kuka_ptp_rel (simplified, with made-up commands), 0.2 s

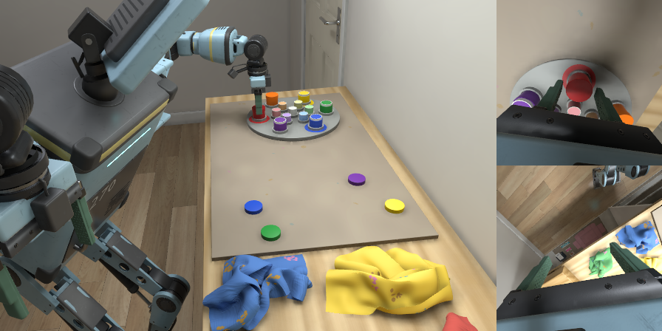R joints 40 119 23 112 130 -104 31, 342 -403 1125, 0 0 -100, 0 100 0, 110. L joints 109 116 -80 110 95 -87 14, 261 625 872, 0 0 -100, -35 94 0, 60. Torso joints 332. Base. Camera 700 -668 1484, -30 79 -53, 95 32 -6

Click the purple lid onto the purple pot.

L: PTP_REL {A1 -0.12, A2 -0.56, A3 3.02, A4 0.20, A5 0.90, A6 -2.68, A7 1.00}
